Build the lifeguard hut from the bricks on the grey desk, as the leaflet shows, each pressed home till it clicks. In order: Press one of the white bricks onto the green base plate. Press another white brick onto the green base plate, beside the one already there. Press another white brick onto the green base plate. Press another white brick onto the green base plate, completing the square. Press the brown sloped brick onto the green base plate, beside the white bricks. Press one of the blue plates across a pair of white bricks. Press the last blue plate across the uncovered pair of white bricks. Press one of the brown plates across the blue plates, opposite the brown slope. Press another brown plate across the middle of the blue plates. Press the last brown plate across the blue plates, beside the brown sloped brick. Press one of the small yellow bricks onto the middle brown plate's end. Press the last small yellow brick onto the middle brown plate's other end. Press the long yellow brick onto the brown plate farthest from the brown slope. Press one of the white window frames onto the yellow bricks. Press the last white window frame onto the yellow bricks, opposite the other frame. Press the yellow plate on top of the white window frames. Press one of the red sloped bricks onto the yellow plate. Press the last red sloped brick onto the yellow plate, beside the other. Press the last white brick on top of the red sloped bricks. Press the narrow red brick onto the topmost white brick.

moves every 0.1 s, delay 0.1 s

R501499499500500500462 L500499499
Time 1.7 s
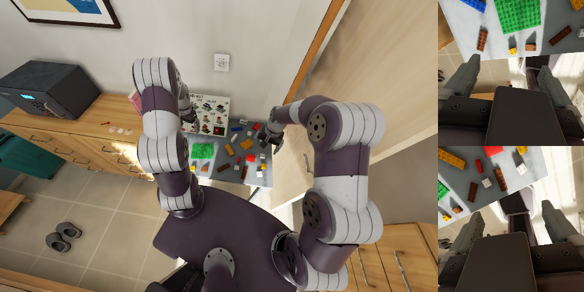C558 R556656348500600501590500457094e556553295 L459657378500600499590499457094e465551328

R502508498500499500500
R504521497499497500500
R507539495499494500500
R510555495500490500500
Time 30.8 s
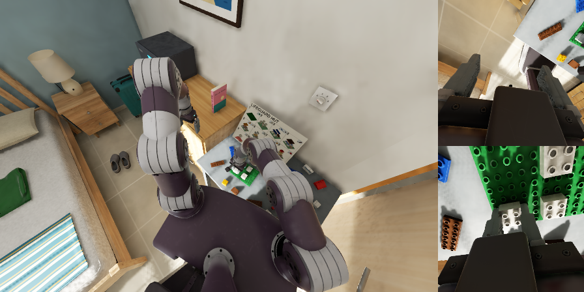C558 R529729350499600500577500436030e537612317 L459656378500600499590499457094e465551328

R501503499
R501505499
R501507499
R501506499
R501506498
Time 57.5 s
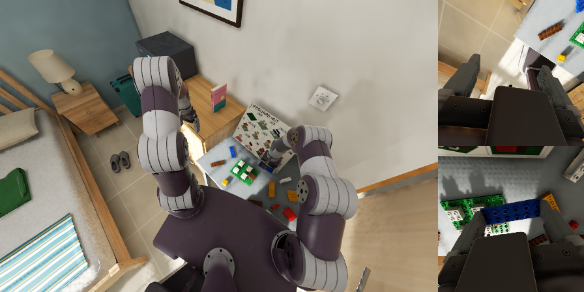C558 R572709349500600499581499441089e566592314 L459656378500600499590499457094e465551328

R493509524
R497505510
R499501503501501500500
hold
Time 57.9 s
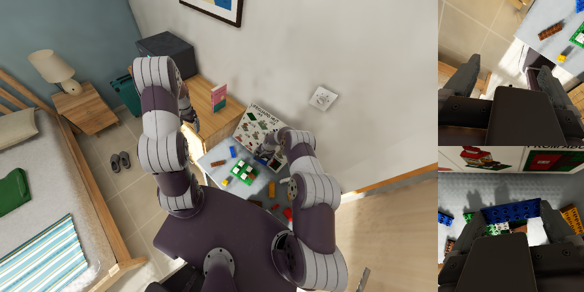C558 R568713360500600500581500441089e563602317 L459656378500600499590499457094e465551328

hold
B499500500
B492502497
B481506492
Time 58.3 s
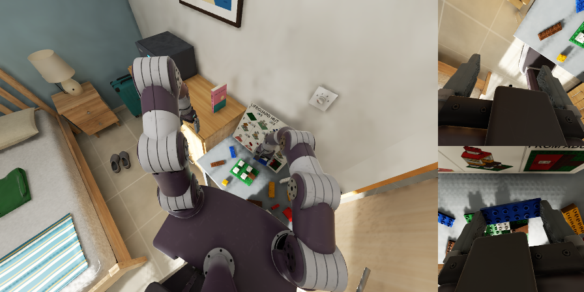C558 R568713361500600500580500441089e563602317 L459656378500600499590499457094e465551328

B475508489
B480506491
hold
hold
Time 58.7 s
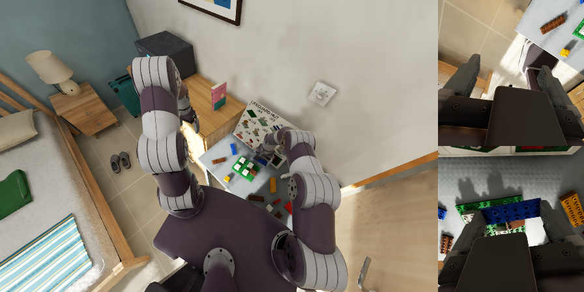C558 R568712361500600500580500441089e564601318 L459656378501600499590499457094e466550329

R505504504
hold
hold
hold
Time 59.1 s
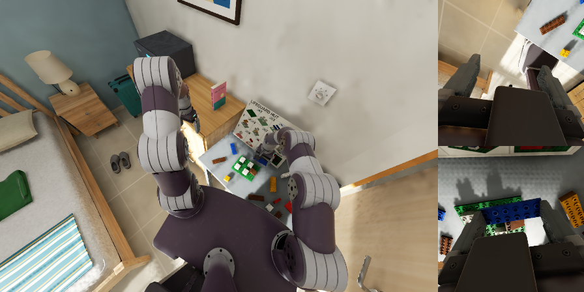C558 R568714360500600500580500440089e562602316 L459657378500600498590499457094e464551327

hold
hold
hold
hold
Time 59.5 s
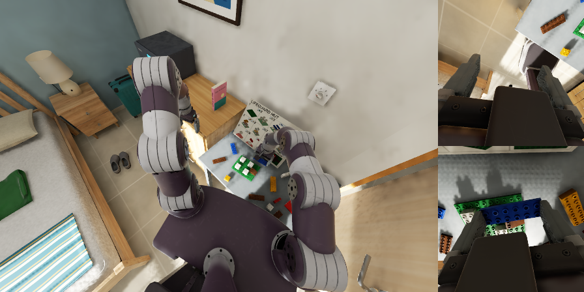C558 R568713361500600500580500441089e564602318 L459656378500600499590499457094e465551329

R491502500
R481505502
R469509505500501500500
R462512507500502500500
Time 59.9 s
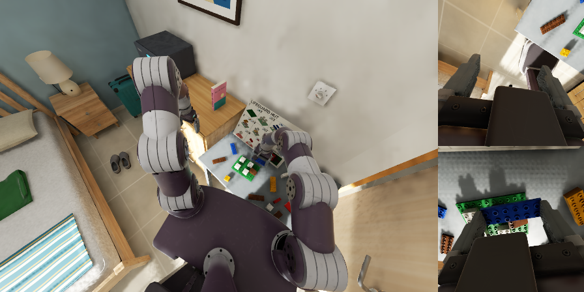C558 R564714361500600500580500440089e561603318 L459656378500600499590499457094e465551328

R464513507501502500500
R472512505
R484510502501501501500
R493508500
